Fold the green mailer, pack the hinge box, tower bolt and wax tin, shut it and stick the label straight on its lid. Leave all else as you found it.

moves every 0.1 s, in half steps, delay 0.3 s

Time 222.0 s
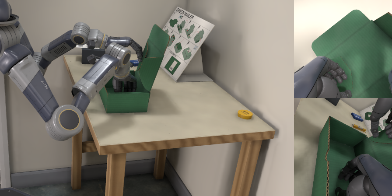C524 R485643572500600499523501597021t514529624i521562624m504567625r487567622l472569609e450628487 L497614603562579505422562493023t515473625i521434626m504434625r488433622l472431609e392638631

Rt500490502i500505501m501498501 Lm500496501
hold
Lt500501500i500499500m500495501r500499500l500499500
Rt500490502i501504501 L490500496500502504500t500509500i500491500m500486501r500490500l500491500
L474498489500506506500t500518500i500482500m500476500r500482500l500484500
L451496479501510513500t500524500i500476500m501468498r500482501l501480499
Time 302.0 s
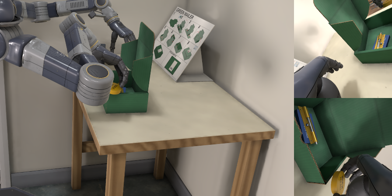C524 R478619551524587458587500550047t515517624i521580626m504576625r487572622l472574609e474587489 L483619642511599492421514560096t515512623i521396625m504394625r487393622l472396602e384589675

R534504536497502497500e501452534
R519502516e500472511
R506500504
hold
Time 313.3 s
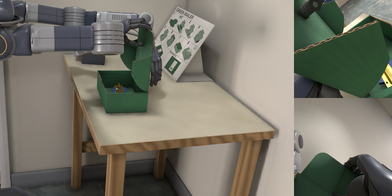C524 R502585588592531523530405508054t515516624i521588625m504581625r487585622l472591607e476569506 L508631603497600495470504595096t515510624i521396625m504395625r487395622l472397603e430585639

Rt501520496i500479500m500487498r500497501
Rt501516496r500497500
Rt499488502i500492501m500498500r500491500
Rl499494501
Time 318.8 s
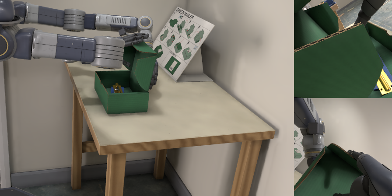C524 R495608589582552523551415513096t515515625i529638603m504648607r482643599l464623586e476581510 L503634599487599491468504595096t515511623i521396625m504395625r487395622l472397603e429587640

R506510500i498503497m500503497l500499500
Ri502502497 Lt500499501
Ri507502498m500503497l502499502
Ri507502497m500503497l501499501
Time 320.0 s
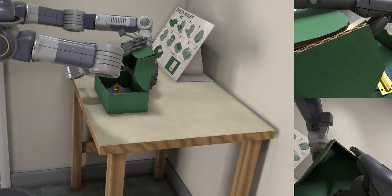C524 R497611590585546525544411512096t515514625i529645594m505654601r482645597l462624584e476583508 L503634599488599492468504595096t515510624i521396625m504395625r487395622l472397603e429587640

R477426492487498544500t501503500i496477520m500471519r503476518l506490511e499456477 Le501500497
R475428493484498547500t500502500i495469524m499459520r503472518l507488513e497460488 Le501498497
R488430496483500550500t499496500i495466520m499461512r503472514l507487512e497466499
R508432503482500552500t499496500i497473511m500472503r502476507l505488509e497466508
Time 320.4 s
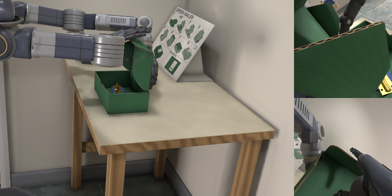C524 R493596589569568522566427520096t515515624i527642599m505647610r483641602l462623586e476572502 L503634599488599492468504595096t515511624i521396625m504395625r487395622l472397603e429587640

R525436509483498554500t498498500i498478506m500484501r502481505e495464519
R536442514483498554500t500500499i499484503m500485499r501483503l502491505
R547464516485498549500t501501499i500488502m500488500r501485501l501492504
R557488518487500542500t502501499i500491500m500489499r500488500l501493504
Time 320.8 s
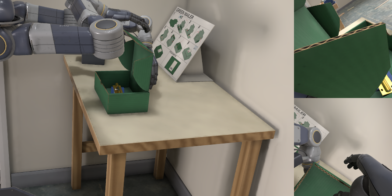C524 R493580589532594511590466528072t514513626i522600624m504599626r487603620l471605602e475564504 L503633599488599492468504595096t515511624i521396625m504395625r487395622l472397603e429587641

R553506515489500532500i500492500m500492500r500490500l500494503
R539514512494500517500t500501500i500493500m500493500r500492500
R522514506499502507500i500493500m500493500r500493500l500493503
R507506501i500494500r500495500l501493502
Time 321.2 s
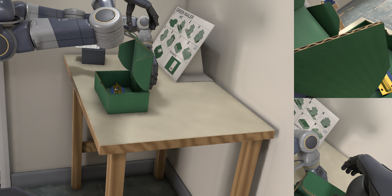C524 R503577592499600500595501531057t515515624i521586625m504586625r487586622l472597606e474560513 L503634599488599492468504595096t515511624i521396625m504395625r487395622l472397603e429587641

Rl501492502
R499500496499500498500l500492501
Rl499496500
Ri500498500m500498500r500498500l500499500
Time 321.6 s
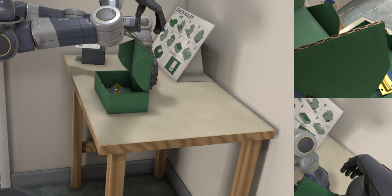C524 R506578593496600500595504530049t515515625i521579625m504579625r487579622l473588609e474561515 L503634599488599492468504595096t515511624i521396625m504395625r487395622l472397603e429587641

R486494491501500497500t500509500i500490500m500490500r500490500l500493500
R468490480503500490500t500511500i500488500m500488500r500488500l500488500
R443486465506500483500t500508500i500496500m500496500r500494500l500489500e504498451
R417484449508500477500t501506498i500497499m500498499r500496500l500491500e502494441
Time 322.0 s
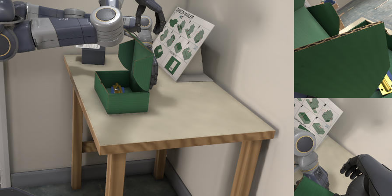C524 R505578592497600499595503531045t515516625i521576625m504576625r487576622l472583609e474561514 L503634599488599492468504595096t515511624i521396625m504395625r487395622l472397603e429587641

R402494444509502473500t500503500i500498500m500498500l500497500e498486436
R400512449509504475500t501505499i500496500m500497500l500497500e493478451
R413540461504506483500t501511498i500493499m500496499e492474464
R436568474500506494500t500499500i500501500m500499500e496488484
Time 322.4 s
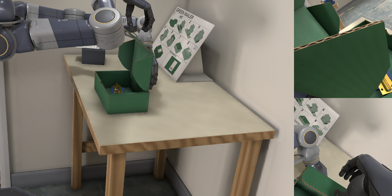C524 R492576584511599504595488530029t515526624i521569625m504570625r487568622l472571610e474559502 L503634599488599492468504595096t515511624i521396625m504395625r487395622l472397603e429587641

R463590489498506505500t499497501i500501500e501504493
R487604499496506512500e505514496
R504610505496506517500e507532501
R517608510497506519500e510552504
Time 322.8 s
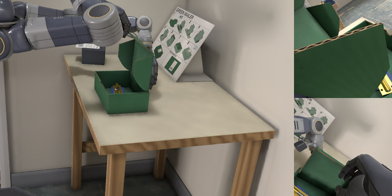C524 R476587577522597507594477526020t516531623i521565625m504566625r487567622l472569609e473557497 L503633599488599492468504595096t515511624i521396625m504395625r487395622l472397603e429587641

R525606514497506519500e510558504
R529602514496504517500
R528594510496504512500
R522584506497502510500
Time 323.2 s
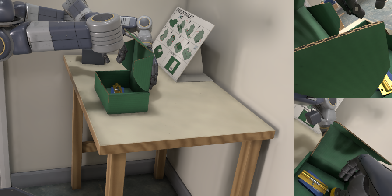C524 R478612578510599503597490521025t515527624i521566625m504567625r487567622l472569609e475566498 L503634599488599492468504595096t515511624i521396625m504395625r487395622l472397603e429587641

R514566503
R509550501499500503500
R503534501
R498520501
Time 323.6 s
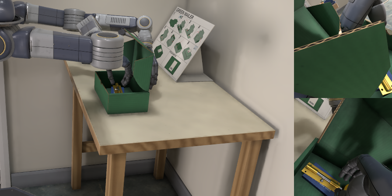C524 R483632581500600500598500519025t515527624i521566625m504567625r487567622l472569609e476578499 L503634599488599492468504595096t515511624i521396625m504395625r487395622l472397603e429587641

R497508499
hold
R497502499
hold
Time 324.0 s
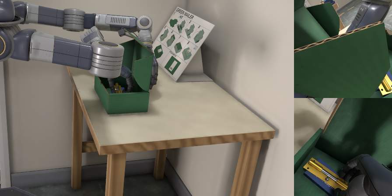C524 R484639581499600500598501520024t515527624i521566625m504566625r487567622l472569609e476581499 L503633599488599492468504595096t515511624i521396625m504395625r487395622l472397603e429587641

Rt500502500m500500501r500498500l500498500
Rt500506500i500497501m500496501r500494500l500494500
hold
Rt500505500i500496500m500496500r500494500l500494500
Rt500505500i500493500m500496501r500494500l500494500
Rt500500499m500496501r500494500l500494500
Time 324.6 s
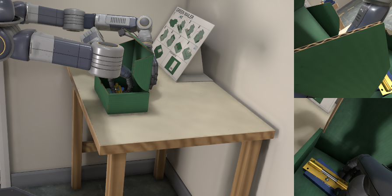C524 R485639581500600500598500520020t515530625i521565626m504564625r487564622l472566610e476581499 L503634599488599492468504595096t515511624i521396625m504395625r487395622l472397603e429587641

Ri500499500m500496501r500494500l500494500
Ri500500499m500495500r500494500l500494500
Rt500499500m500495500
Rt500501500i500496499m500500499r500498499l501499500
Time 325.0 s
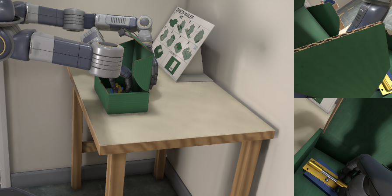C524 R485638581500600500598500520013t515533624i521561627m504559625r487556622l472558610e476581499 L503634599488599492468504595096t515511624i521396625m504395625r487395622l472397603e429587641

Rt501506499i500494499r500500499
Rt501510497i499492498m500500499
Rt501511497m500498499r500499499
Ri499491497
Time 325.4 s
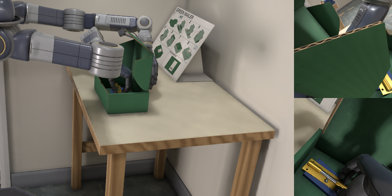C524 R485639581500600500598500520012t515532624i521560626m504556625r487553622l472554610e476581499 L503634599488599492468504595096t515511624i521396625m504395625r487395622l472397603e429587641

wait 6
R498502494
R499502492
R500502489
R499502487
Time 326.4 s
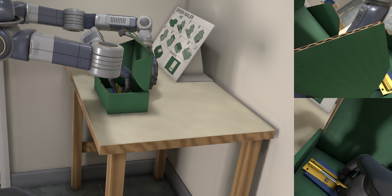C524 R484639581499600500598501520010t515534624i521560626m504557624r487553621l473555610e476581498 L503634599488599492468504595096t515511624i521396625m504395625r487395622l472397603e429587641

R500502489
hold
hold
hold
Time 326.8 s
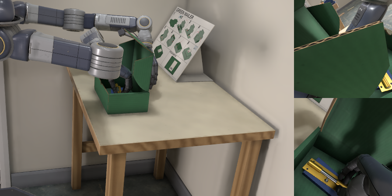C524 R485639579499600500598501520010t515533624i521560626m504556624r487553621l473555610e475581497 L503634599488599492468504595096t515511624i521396625m504395625r487395622l472397603e429587641

R498500501500500500500
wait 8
Rt501506499i500495499r501500500
R497502497t500501500i500499500m500499500r501500500
Rt500499500i500501500m500501500r500501500l500501500
R499502496t500497500i500503500m500503500r499503500l500503500
Rt500496500i500504500m500504500r499504500l500505500
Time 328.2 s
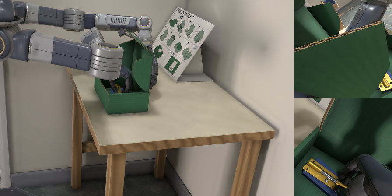C524 R485639579499600500598501520010t515533624i521560626m504557624r488553621l473555610e475581497 L503634599488599492468504595096t515511624i521396625m504395625r487395622l472397603e429587641

Rt500493500i500508500m500508500r500508500l500508500
Rt500483500i500515499m500516500r500519500l499519500
Ri500519499m500518501
R497500499t500490500i500519498m500517501r501512500l500512500
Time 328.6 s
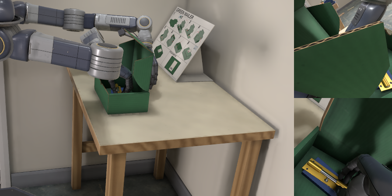C524 R485639579499600500598501520018t515530624i521563626m504561624r487557621l473560610e475581496 L503634599488599492468504595096t515511624i521396625m504395625r487395622l472397603e429587641

Ri500506500m500507501r500508500l501508499
Ri500498500
Ri500495501m500499500r500504500
Rl500502500
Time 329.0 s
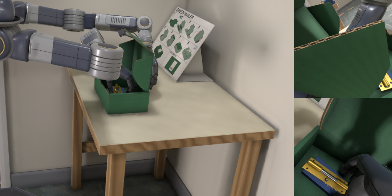C524 R485639579499600500598501520051t515516624i521584624m504580625r488575621l473577610e475581496 L503634599488599492468504595096t515511624i521396625m504395625r487395622l472397603e429587641

hold
R497492499i500499500
R496478500
R491456499501500497500
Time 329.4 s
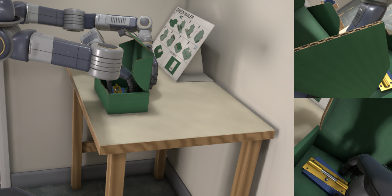C524 R485639579499600500598501520049t515515624i521579625m504579625r488579621l473581609e475581496 L503634599488599492468504595096t515511624i521396625m504395625r487395622l472397603e429587641

R480430497502498495500e501464504
R468410496501498491500e501448504
R462396491503496486500e499446503
R460388492504494483500e497446503
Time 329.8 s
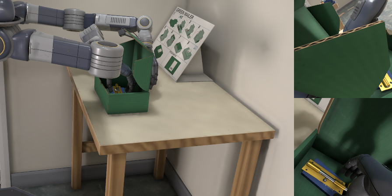C524 R483630579501600501598499520048t515515624i521578625m504579625r488579621l473581609e476576496 L503634599488599492468504595096t515511624i521396625m504395625r487395622l472397603e429587641

R465388493504494483500e493440505
R474388495504496483500e491438504
R488386498504496483500
R506392504502494488500
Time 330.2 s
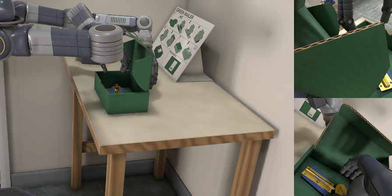C524 R476609577512599504597488523048t515515624i521578625m504579625r488579621l473581609e475563497 L503633599488599492468504595096t515511624i521396625m504395625r487395622l472397603e429587641

R529406514500494496500
R555424523499494503500e493476499
R578450533495494515500e497490510
R592474541494496522500e503504529
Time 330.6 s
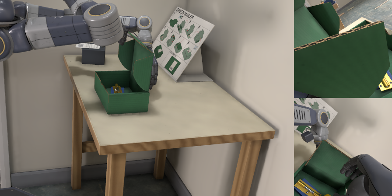C524 R476584578521597507594478526048t515515624i521578625m504579625r488579621l473581609e472553497 L503634599488599492468504595096t515511624i521396625m504395625r487395622l472397603e429587641

R591500550493496525500e507514549
R579516548493498525500e505516556
R555520536494500517500
R532514522496500510500
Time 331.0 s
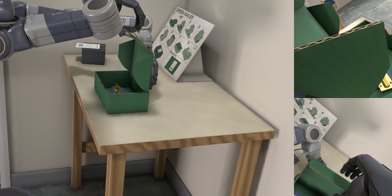C524 R493575586509600503595491531048t515515624i521578625m504579625r488579621l473581609e473553503 L503634599488599492468504595096t515511624i521396625m504395625r487395622l472397603e429587641

R512506508
R501502502
hold
hold
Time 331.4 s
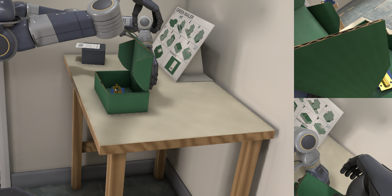C524 R504578592496600499595505531048t515515624i521578625m504579625r488579621l473581609e473554511 L503634599488599492468504595096t515511624i521396625m504395625r487395622l472397603e429587641

hold
hold
hold
R498498501
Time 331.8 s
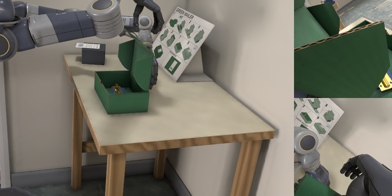C524 R504579593496600499595504531048t515515624i521578625m504579625r488579621l473581609e473554511 L503634599488599492468504595096t515511624i521396625m504395625r487395622l472397603e429587641

hold
R497498499
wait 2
R490502497 L493498499500498500500
R483508494 L489498500500496500500
R472514490 L487500501500494500500
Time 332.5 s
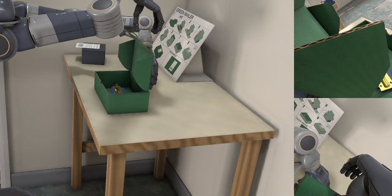C524 R504578593496600499595504531048t515515624i521578625m504579625r488579621l473581609e473554511 L503634599488599492468504595096t515511624i521396625m504395625r487395622l472397603e429587641

R462518485 L487500499500494500500
R455524484e503508481 L489498500
R451528485e503508481 L493498499
R450530483t500500501 L496498500500498500500
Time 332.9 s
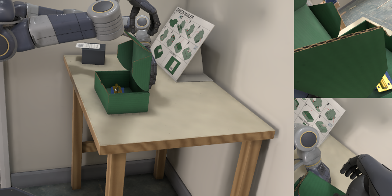C524 R499581591496600499595504531048t515515624i521578625m504579625r488579621l473581609e473556508 L501634599488599492464504593096t515510624i521396625m504395625r487395622l472397603e426588644

R450532483500500500500t500499501 L497500499
R455536485501500497500
R458542487502500495500
R460546486503500490500
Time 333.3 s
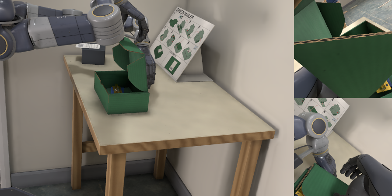C524 R488588587497600499595503531047t515517624i521578625m504579625r488579621l473581609e474558504 L501634599488599492463503593096t515510624i521396625m504395625r487395622l472397603e425589645

R465550488503500486500m500499500e502514488
R468554489507502475500
R470558490510502466500m500500501r500499500l500499500
R475560491512500461500t500506499i500498500m500499500r500495500l500495500
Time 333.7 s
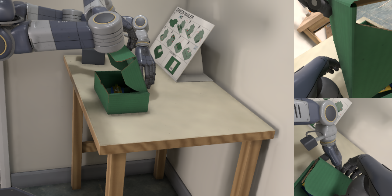C524 R480598585504600502595495531051t515513625i521579625m504579625r488579621l473581609e475562501 L501634599488599492463503593096t515510624i521396625m504395625r487395622l472397603e426589645

R475558493515500455500t501509499i500496500m500498500
R476552494515500455500e504516537
R478548494512500461500t500508499m500497499r500499500l500498500e501516547
R481540495509500475500i500497500l500498500
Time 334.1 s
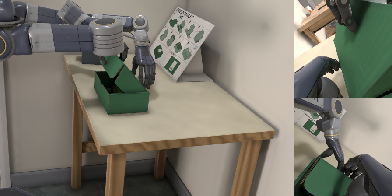C524 R475610583534594511589465529049t515514624i521578625m504579625r488576621l473577609e475566504 L501634599488599492463503593096t515510624i521396625m504395625r487395622l472397603e426589645

R486534497503500492500t500508499m500498500
R488526498493500516500t500505500i500498500m500499500
R490520497485500538500t500503500i500499500e504508466
R493520499483500550500t500502500e502506456 Le501502497
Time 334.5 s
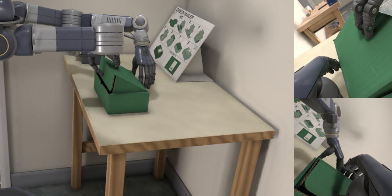C524 R472618582551584517580446526046t515516624i521576625m504577625r488575621l473575609e476571512 L501634599488599492463503593096t515510624i521396625m504395625r487395622l472397603e426589645

R493520499485500549500m500499500e502512461 Lt501500500e499502498
R493518499489498537500t500496500i500502500m500501500r500504500l500506500
R496518500492498523500
R497516499496500512500
